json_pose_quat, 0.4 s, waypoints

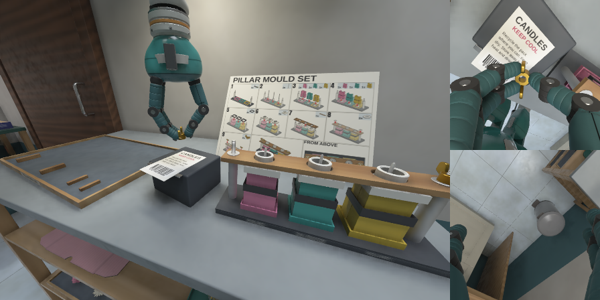R 331 -335 317, 0 0 -100, 42 91 0, 126, tips 0 -75 146, 12 74 147, -12 74 147. L 343 308 147, 0 0 -100, 76 -65 0, 7, tips 0 12 145, 12 -11 147, -12 -11 146. Base. Head 40 22. Camera 179 60 221, 71 60 -37, 64 -76 0
{"right": {"position": [0.331, -0.335, 0.317], "rotation": [0.001, 0.216, 0.976, 0.000], "gripper": 0.126, "thumb": [0.000, -0.075, 0.146], "index": [0.012, 0.074, 0.147], "middle": [-0.012, 0.074, 0.147]}, "left": {"position": [0.343, 0.308, 0.147], "rotation": [0.002, 0.908, 0.419, 0.000], "gripper": 0.007, "thumb": [0.000, 0.012, 0.145], "index": [0.012, -0.011, 0.147], "middle": [-0.012, -0.011, 0.146]}, "base": [0.000, 0.000, 0.000], "head": [0.700, 0.382]}

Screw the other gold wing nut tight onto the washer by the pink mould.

{"right": {"rotation": [0.000, 0.216, 0.976, 0.000]}, "left": {"position": [0.368, 0.218, 0.166], "rotation": [0.003, 0.906, 0.422, -0.004], "gripper": 0.000, "thumb": [0.000, 0.004, 0.141], "index": [0.012, -0.004, 0.144], "middle": [-0.012, -0.005, 0.144]}}
